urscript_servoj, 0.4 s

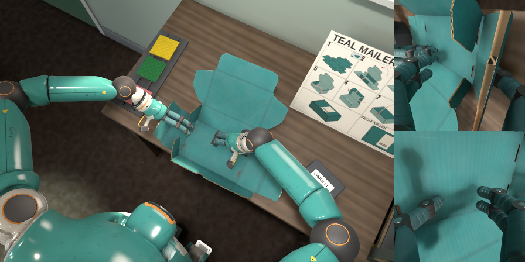R joints 83 43 -89 88 101 -49 -42, 467 -23 31, -3 42 -91, -11 90 42, 47, tips 0 -31 145, 12 33 146, -12 33 146. L joints 66 69 -77 103 -56 38 115, 435 134 71, 5 -71 -70, -4 70 -71, 81, tips 0 51 145, 12 -47 147, -12 -48 146. Torso joints 484. Base. Camera 228 -149 1042, 22 23 -95, 51 -85 -8
servoj([1.4523, 0.7466, -1.5483, 1.5373, 1.7664, -0.8555, -0.7254]) # right
rq_move(160) # right
set_thumb([0.000, -0.031, 0.145]) # right
set_index([0.012, 0.033, 0.146]) # right
set_middle([-0.012, 0.033, 0.146]) # right
servoj([1.1460, 1.2113, -1.3503, 1.7936, -0.9812, 0.6625, 2.0027]) # left
rq_move(91) # left
set_thumb([0.000, 0.051, 0.145]) # left
set_index([0.012, -0.047, 0.147]) # left
set_middle([-0.012, -0.048, 0.146]) # left
set_torso([0.484])
set_base([0.000, 0.000, 0.0000])

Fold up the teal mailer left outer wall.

servoj([1.4240, 0.7420, -1.5499, 1.5293, 1.7659, -0.8332, -0.7459]) # right
rq_move(121) # right
set_thumb([0.000, -0.050, 0.147]) # right
set_index([0.012, 0.033, 0.147]) # right
servoj([1.2156, 1.1784, -1.3546, 1.8331, -1.0048, 0.6337, 2.1105]) # left
rq_move(121) # left
set_thumb([0.000, 0.047, 0.145]) # left
set_torso([0.482])
set_base([0.000, 0.000, -0.0006])
